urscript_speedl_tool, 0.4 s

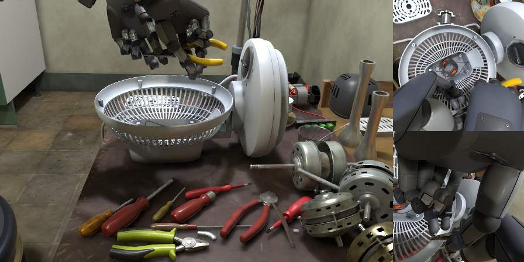R 0 200 623, 39 84 -38, 50 15 85, 0, tips 17 48 120, 24 51 126, 6 49 121, -10 42 54, -22 41 50. L -63 177 639, 42 50 -76, -3 -83 -56, 15, tips 15 -32 124, 24 -62 125, 6 -62 125, -10 -40 66, -21 -39 60. Camera 396, 1 45 89, 100 -2 0

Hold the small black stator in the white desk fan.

speedl(in_tool([0.000, 0.000, 0.000, 0.00, 0.00, 0.00]), a=5) # right
rq_move(255) # right
set_thumb([0.000, 0.000, 0.000]) # right
set_index([0.000, 0.000, 0.000]) # right
set_middle([0.000, 0.000, 0.000]) # right
set_ring([0.000, 0.000, 0.000]) # right
set_little([0.000, 0.000, 0.000]) # right
speedl(in_tool([0.004, -0.002, 0.005, 0.04, 0.01, 0.00]), a=5) # left
rq_move(219) # left
set_thumb([0.000, 0.000, 0.001]) # left
set_index([0.002, 0.006, 0.002]) # left
set_middle([0.000, 0.004, 0.002]) # left
set_ring([0.000, 0.000, 0.000]) # left
set_little([0.000, 0.000, 0.000]) # left
